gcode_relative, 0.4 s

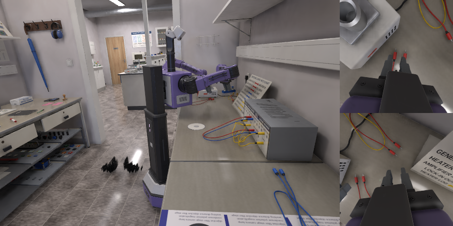R 598 -38 133, 41 2 -91, 6 -100 0, 26. L 558 179 82, 42 0 -91, 0 -100 0, 24. Base. Camera -628 -1307 486, 42 85 -31, 89 -46 -6

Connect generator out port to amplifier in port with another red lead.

T1 G91 G1 X8.5 Y5.0 Z-4.8 A-0.1 B0.0 C0.2 S26.2
T2 G91 G1 X0.8 Y0.2 Z-4.8
